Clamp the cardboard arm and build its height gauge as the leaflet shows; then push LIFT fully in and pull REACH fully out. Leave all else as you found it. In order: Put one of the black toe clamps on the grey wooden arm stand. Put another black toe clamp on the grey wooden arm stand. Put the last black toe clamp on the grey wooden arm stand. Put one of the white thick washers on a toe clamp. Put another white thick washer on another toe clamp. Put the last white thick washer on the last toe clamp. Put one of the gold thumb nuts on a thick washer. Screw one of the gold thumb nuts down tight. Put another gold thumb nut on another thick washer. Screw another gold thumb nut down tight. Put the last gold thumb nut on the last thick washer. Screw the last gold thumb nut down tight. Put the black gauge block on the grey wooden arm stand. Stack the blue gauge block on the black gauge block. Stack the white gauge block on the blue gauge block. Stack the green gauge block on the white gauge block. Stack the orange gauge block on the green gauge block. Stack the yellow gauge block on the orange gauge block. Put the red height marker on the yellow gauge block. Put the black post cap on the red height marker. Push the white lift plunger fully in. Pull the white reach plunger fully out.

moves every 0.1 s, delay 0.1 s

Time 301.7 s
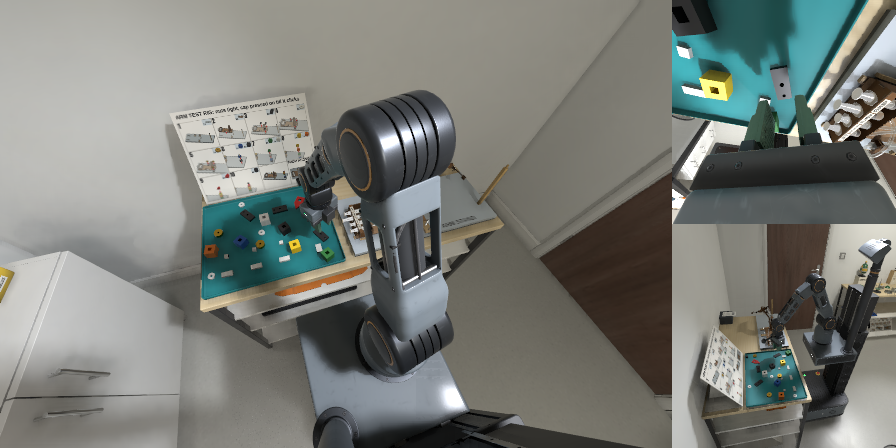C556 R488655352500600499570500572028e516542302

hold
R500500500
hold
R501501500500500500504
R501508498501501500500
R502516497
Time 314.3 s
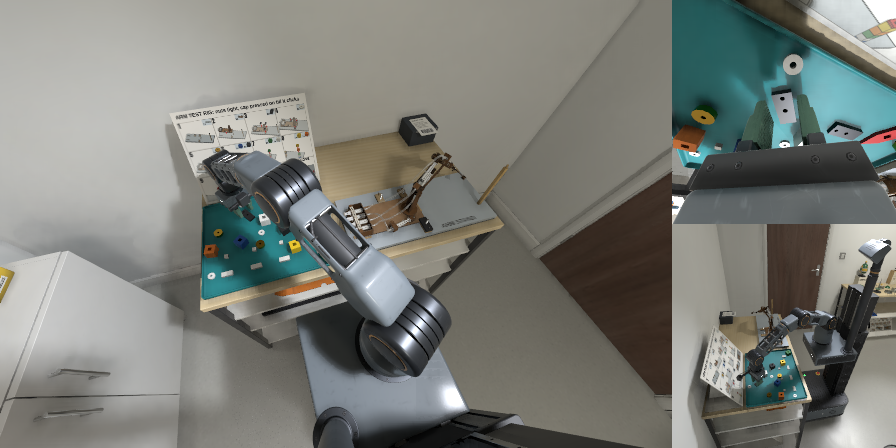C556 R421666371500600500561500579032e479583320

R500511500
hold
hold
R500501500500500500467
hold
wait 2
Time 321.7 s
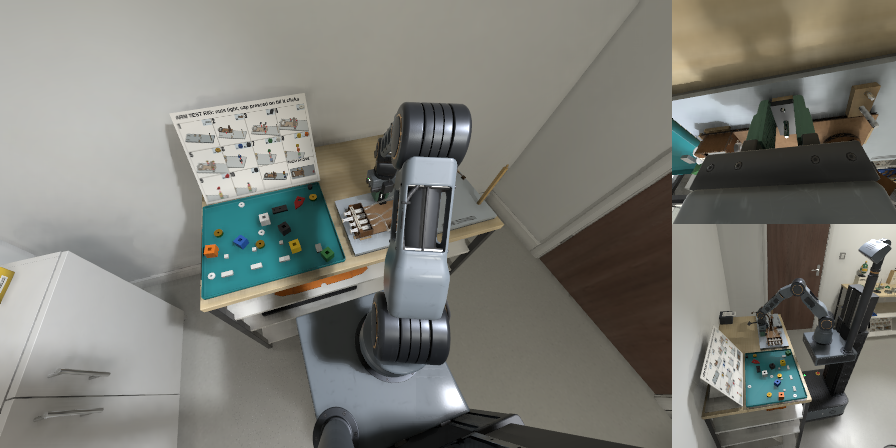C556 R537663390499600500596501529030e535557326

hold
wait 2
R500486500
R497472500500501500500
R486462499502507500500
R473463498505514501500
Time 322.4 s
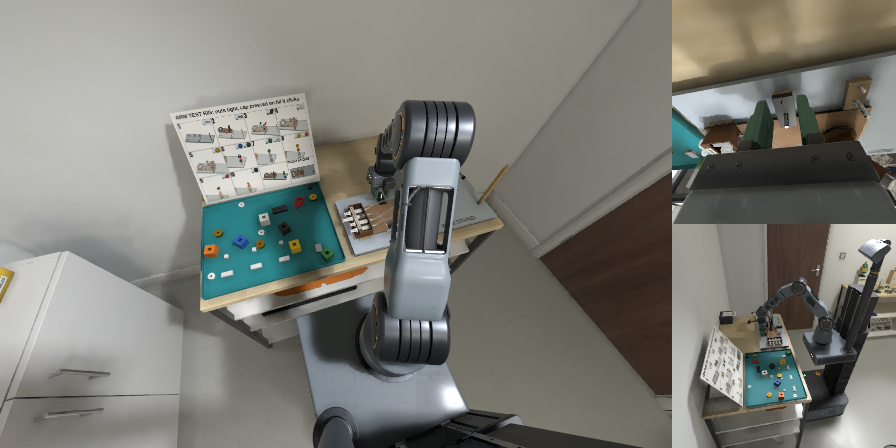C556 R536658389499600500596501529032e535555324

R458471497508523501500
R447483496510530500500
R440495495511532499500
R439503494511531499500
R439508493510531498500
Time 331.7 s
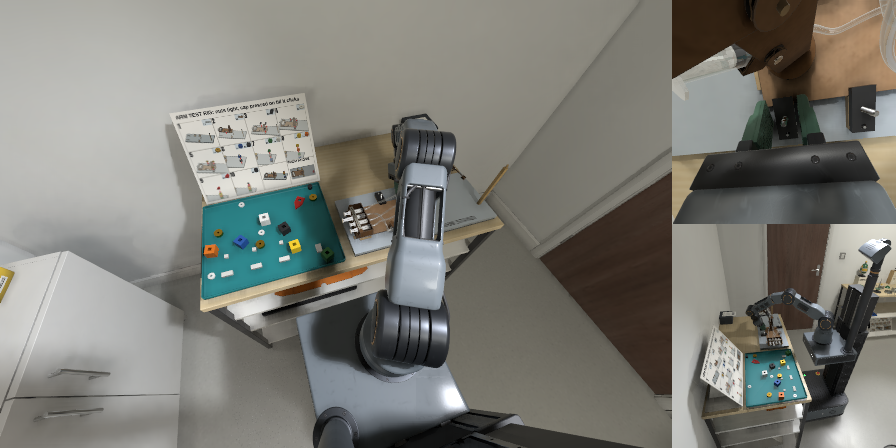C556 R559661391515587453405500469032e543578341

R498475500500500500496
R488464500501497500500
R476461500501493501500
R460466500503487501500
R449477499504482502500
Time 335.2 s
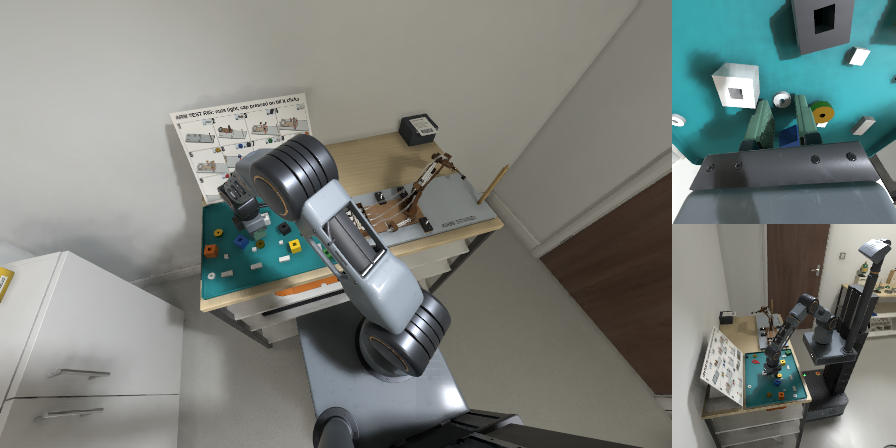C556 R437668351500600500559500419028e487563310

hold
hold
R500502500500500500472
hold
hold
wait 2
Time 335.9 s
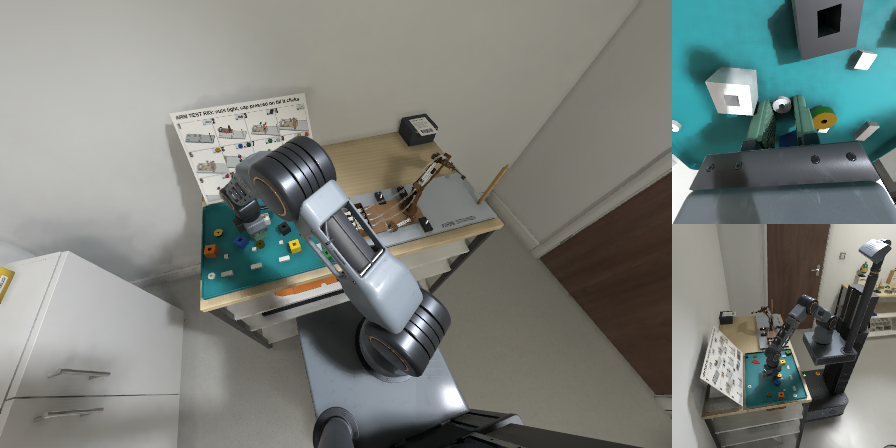C556 R437669351500600500559500419021e486564311

hold
hold
hold
R500488500
R501474501500501500500
R508460501500505500500
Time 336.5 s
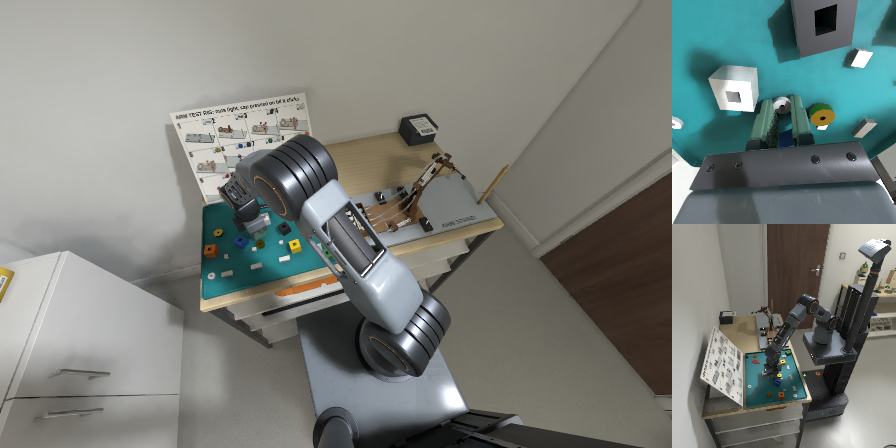C556 R437666351500600500558500419019e487563310

R518455503500511500500
R534461506500520500500
R547473509500529500500
R556485512500533500500
R559491514500534499500
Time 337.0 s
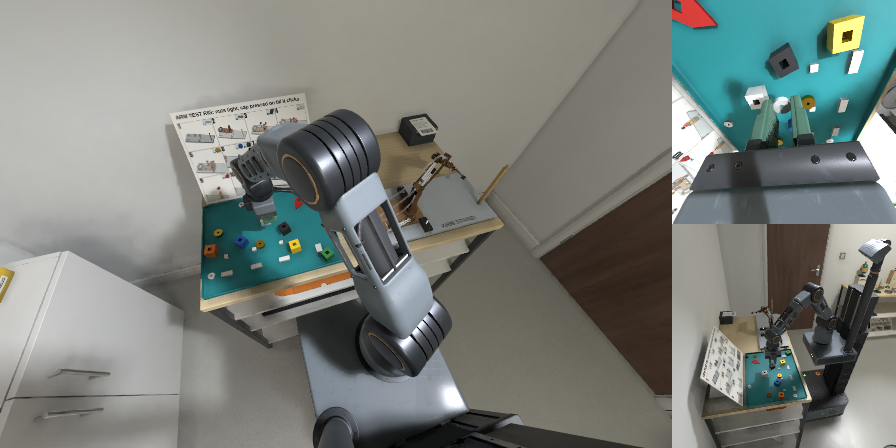C556 R453648354499600500528501404019e499550305

R560496516499532499500
R561498518499531500500
R560498520500531500500
R561497522500531499500
R560496524500531499500
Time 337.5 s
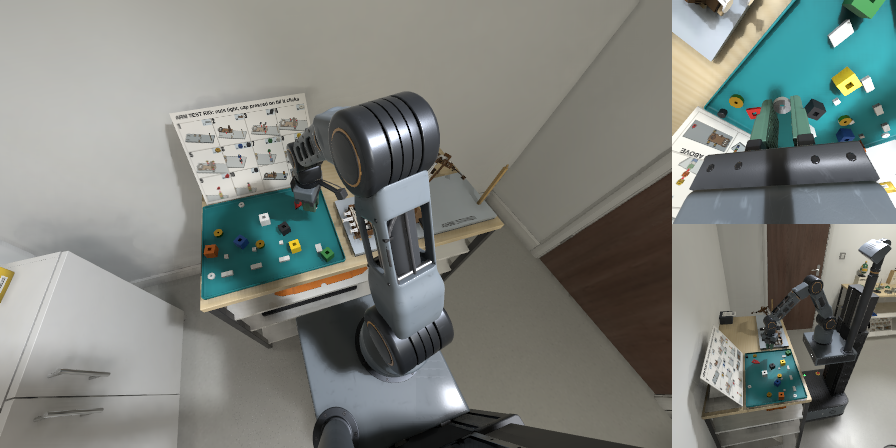C556 R487645366499600500465499406019e517544306

R559496525500531499500
R558496527501532499500
R557496528501533499500
R556499528500534499500
R554504527500533500500
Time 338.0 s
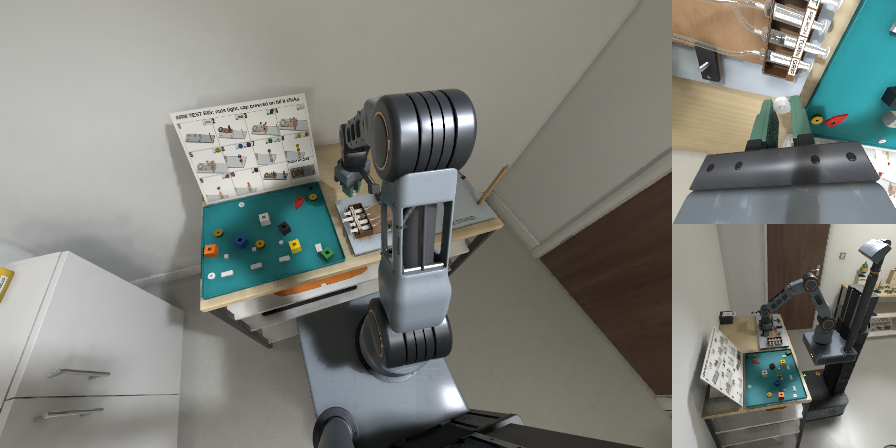C556 R516643380499600500419500441019e527545311

R551515525500528500500
R545523520500521499500
R533524513500512499500
R521521507
R509512503501501500500
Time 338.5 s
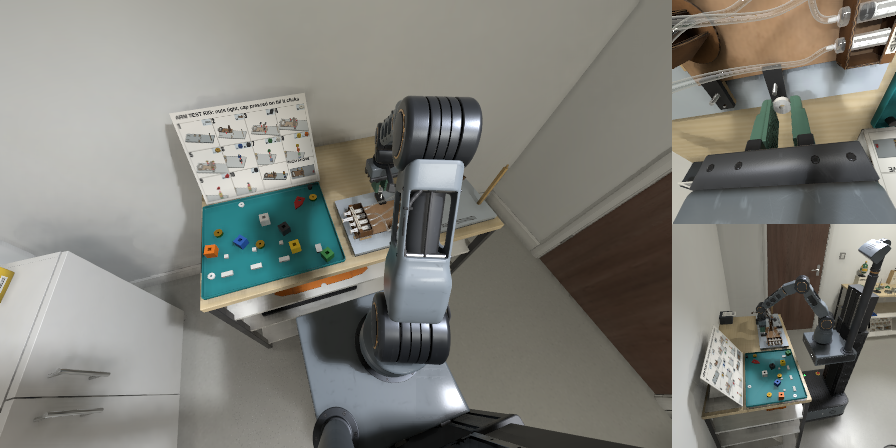C556 R536652389499600500404499470019e534552320

hold
hold
hold
R500501500
R500503499
R500504498500500499500
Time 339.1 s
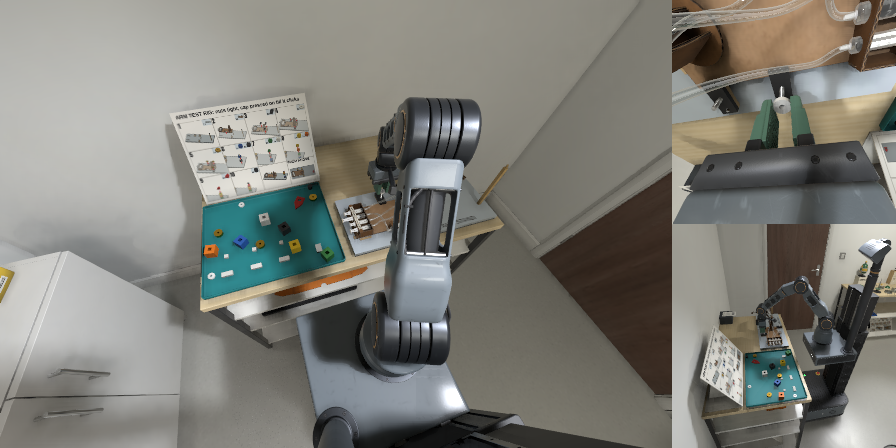C556 R537654389499600500404500471019e535553322

R500505499
R500504500
R500505501
R500505500
R500506500
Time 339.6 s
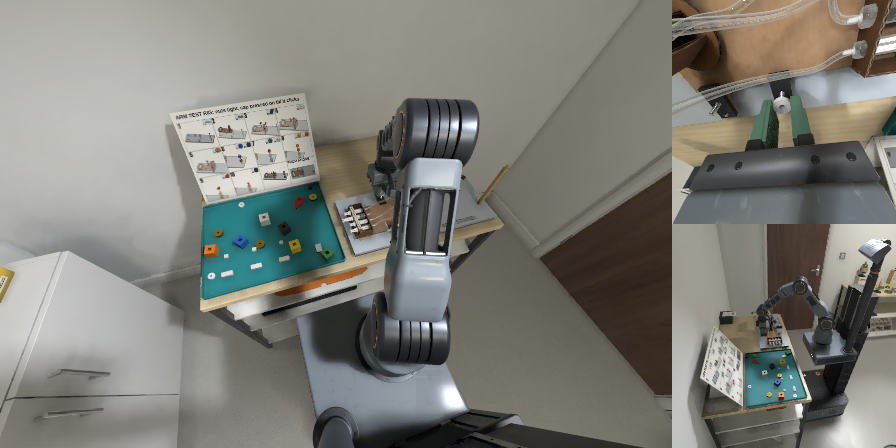C556 R537657389500600501404500471019e535554323

R500506500
R500506500
R500506500
R500506500
R500506500
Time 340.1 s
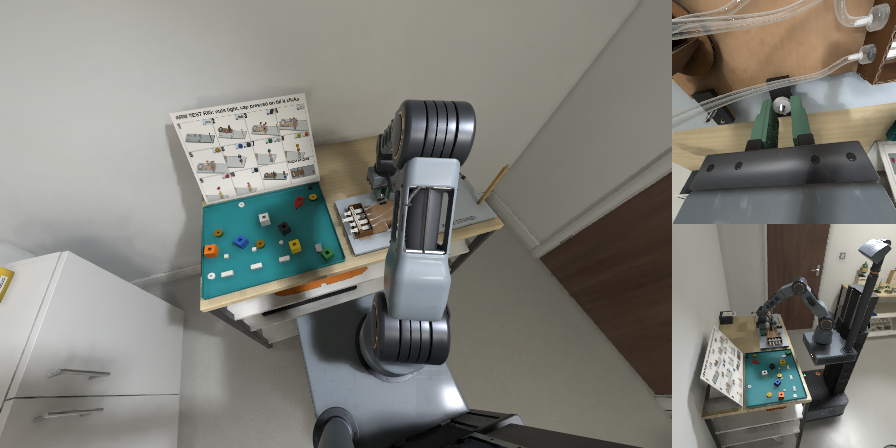C556 R537660389500600500404500471019e535555325

R500504500
hold
R500500500
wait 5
R500500500500500500515
R500500500500500500509
hold
hold
hold
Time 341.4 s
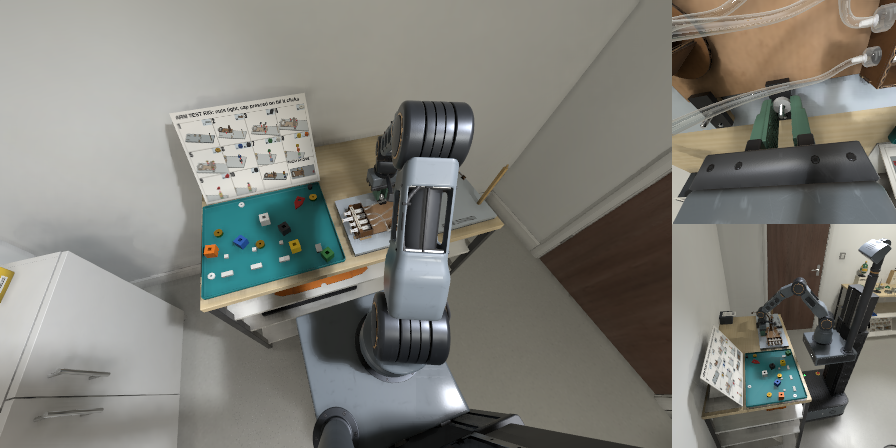C556 R537661389500600500404500471019e535556325

hold
hold
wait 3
R500487500
R497473500500498500500
R488463500500490500500
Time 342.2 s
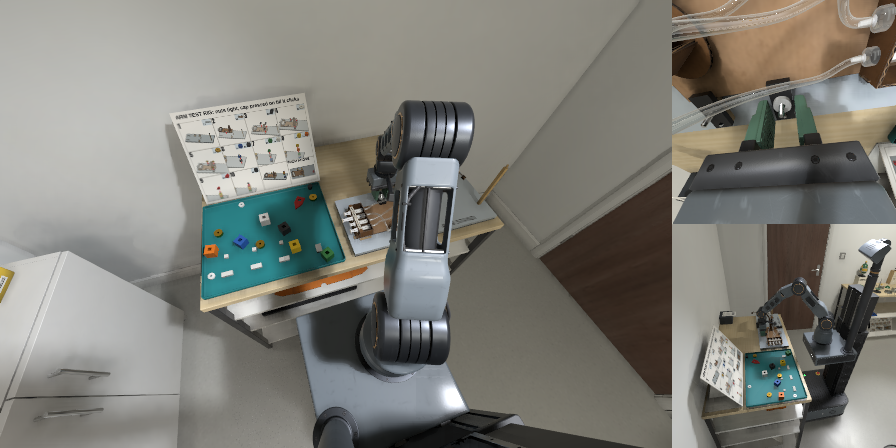C556 R537659389500600500404500471028e535555324

R476463500500481500500
R464470499499470500500
R456481498499462500500
R452492499500459500500
R448497499500458500500
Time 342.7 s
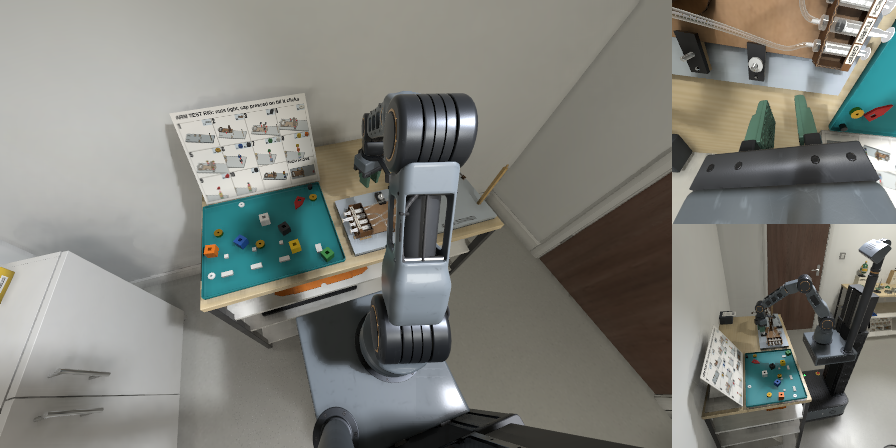C556 R521643388500600500429500429028e527549316

R446502498499459500500
R445505498499461500500
R444508497500463501500
R443508497500463501500
R444510497500464500500
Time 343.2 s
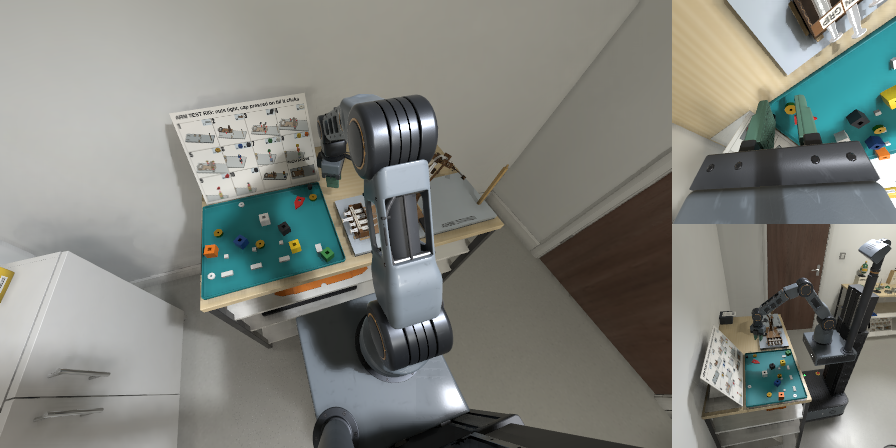C556 R492645386500600500494500400028e515552318

R443511497500464500500
R444512496500464501500
R444512496500464501500
R443512497500463500500
R444512497500462500500
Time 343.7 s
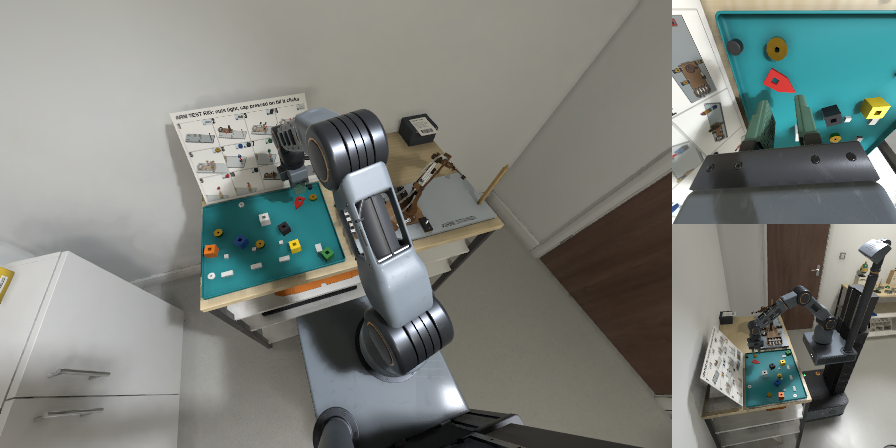C556 R464650384500600500553500415028e503559321

R446512496500461501500
R448512496500461501500
R450511496500459500500
R453510496500459500500
R456509497500460500500
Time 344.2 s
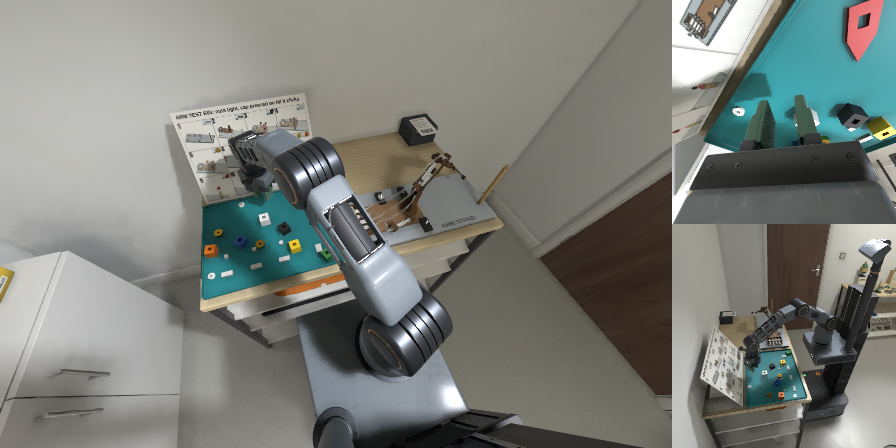C556 R436656381500600500596500471028e488574323

R459508497500463500500
R468507497500473501500
R478504498500483501500
R489502500500492500500
R496501500
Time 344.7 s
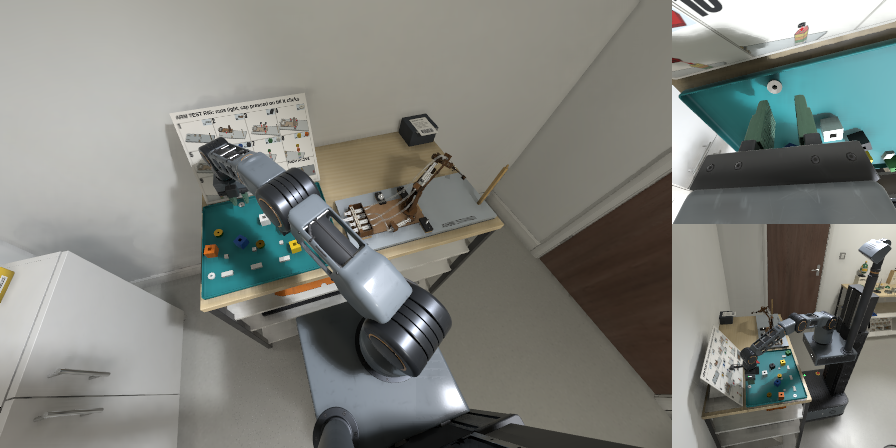C556 R417660379500600500596500527028e478591323

hold
hold
R499511501
R498521501500500501500
R498524500
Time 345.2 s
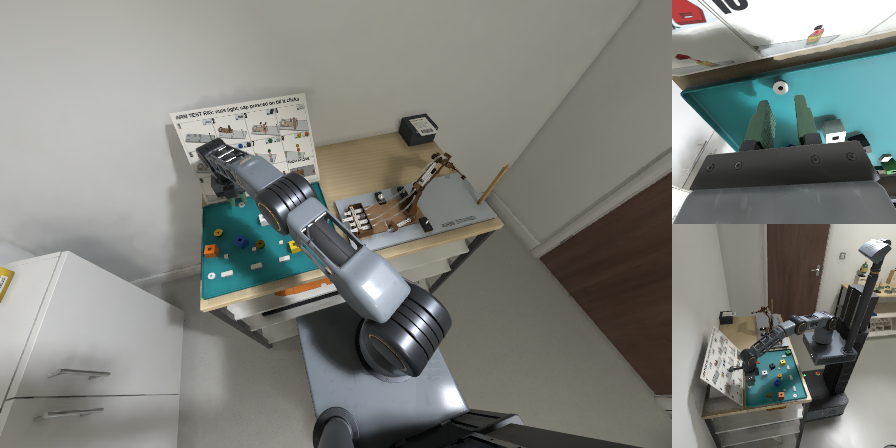C556 R416663379500600500596500529028e477596324

R499518500
R500511500
hold
hold
R500501500500500500473
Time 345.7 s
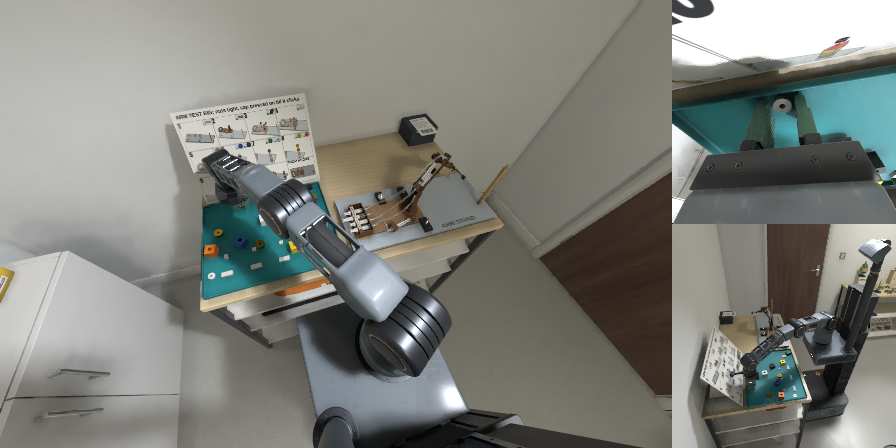C556 R416669379500600500596500529027e477598324

hold
hold
hold
hold
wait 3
R500491500
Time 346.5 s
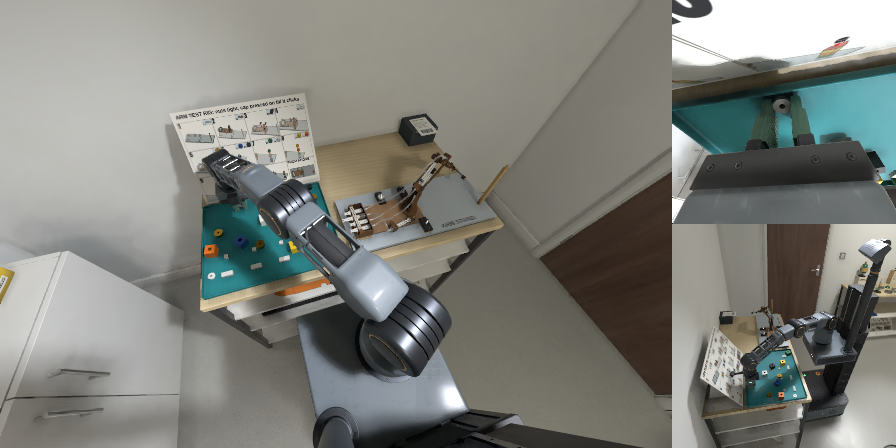C556 R416669379500600500596500529019e476599324

R502482500
R510479499
R522483496
R538484493
R550482490
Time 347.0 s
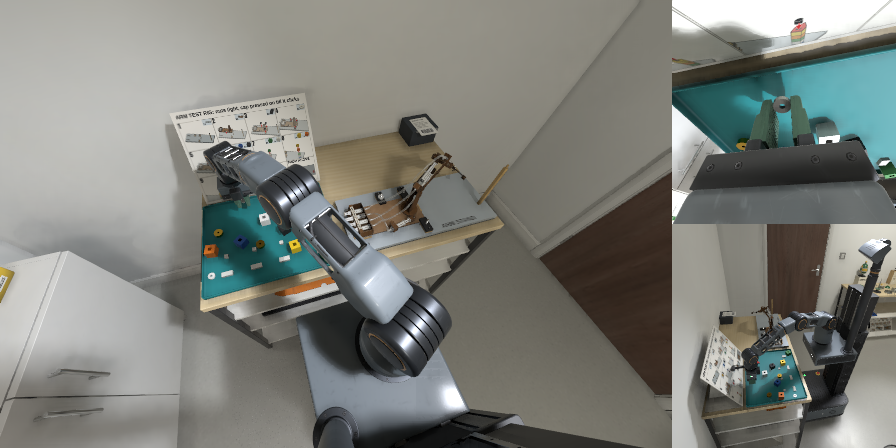C556 R422661378499600500596500530019e480588323

R556481488
R559481488
R561482487499498499500
R561483487499497499500
R561484486499496499500
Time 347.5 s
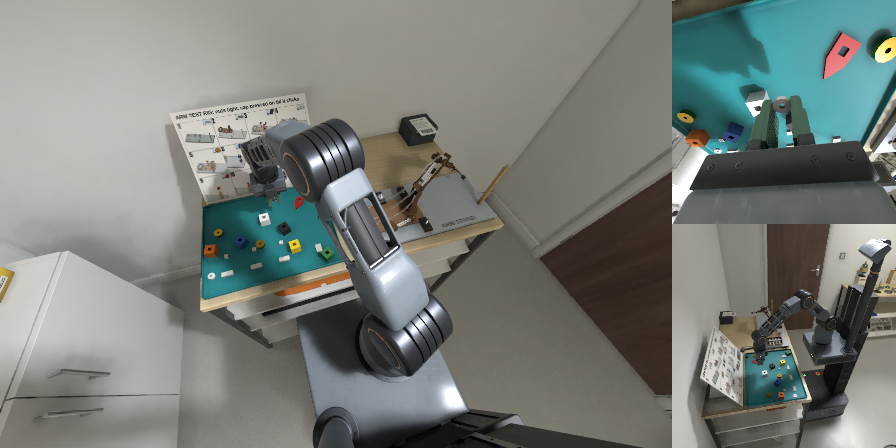C556 R452652372499600500595501531019e496560317

R561485486499496499500
R561487486500496499500
R562488486500495499500
R562488486499495499500
R562489487499496500500
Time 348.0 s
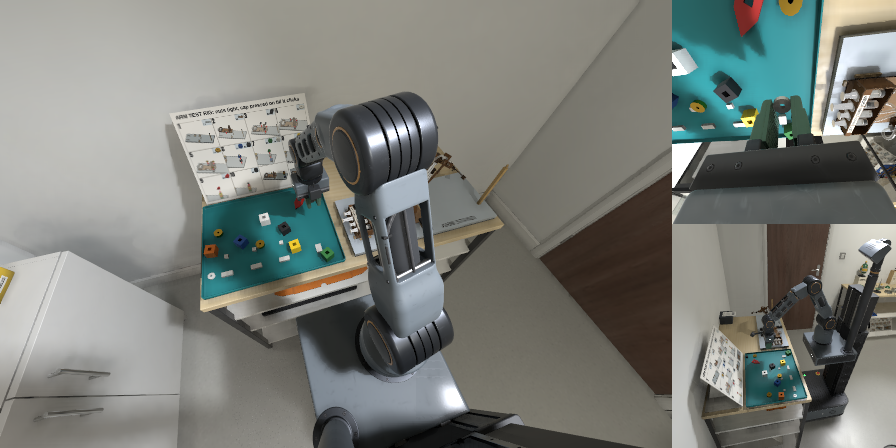C556 R485645366499600500592501539019e514545307

R562491487500496500500
R562492487500496499500
R562493487499495499500
R563494487499495499500
R564496488500495499500
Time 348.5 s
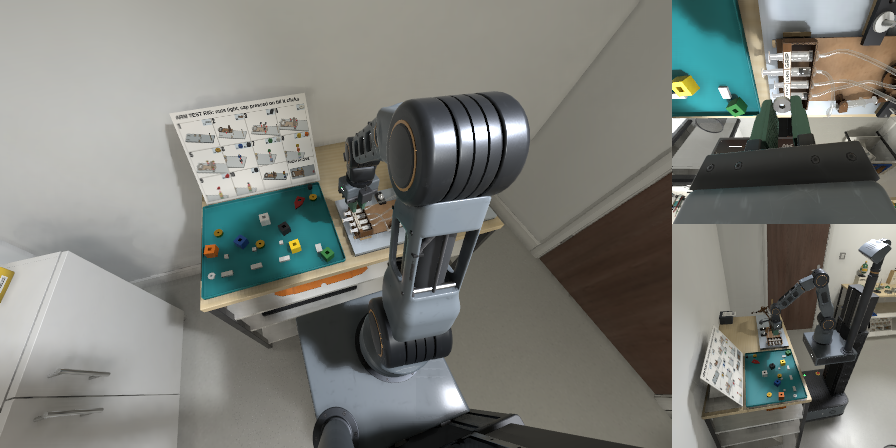C556 R521640358499600500589501546019e530537293

R563498489500496499500
R565501490500496499500
R565504490499496499500
R565508492499497499500
R562514496500498499500
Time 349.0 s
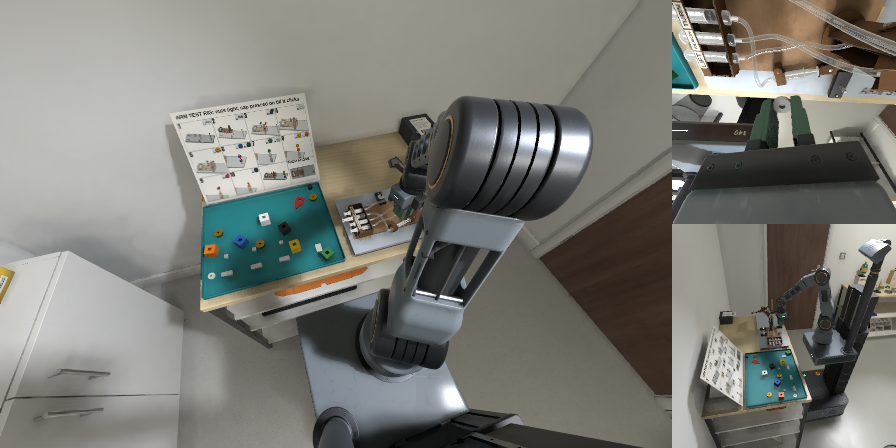C556 R554641354498600500585501552019e538537292

R555522503
R546528508
R529526512
R514520511
R505511508
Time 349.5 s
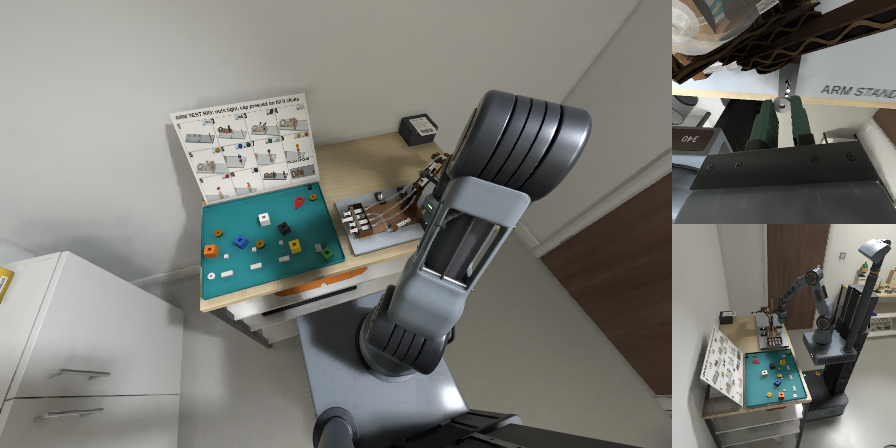C556 R573652357499600500585501553019e548542302

R502504503
R501500501
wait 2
R500502500
R500504500
R500505500
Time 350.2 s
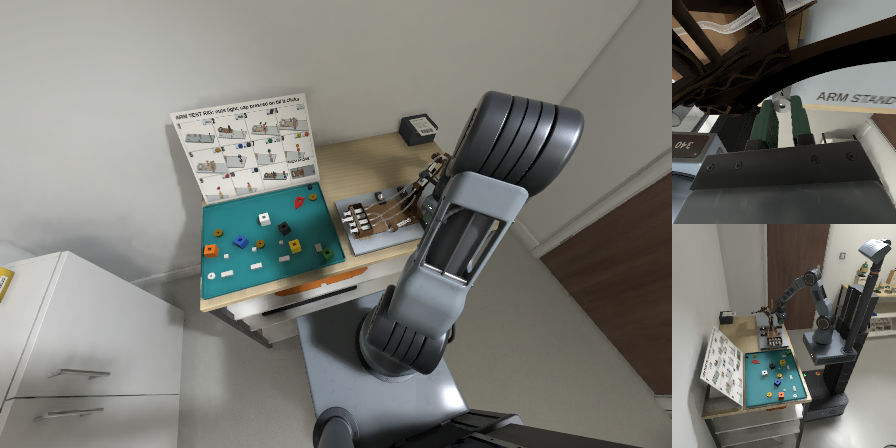C556 R574654358499600500585500553019e549544305

R500504500
R499505500
R500506500
R500506500
R500505500
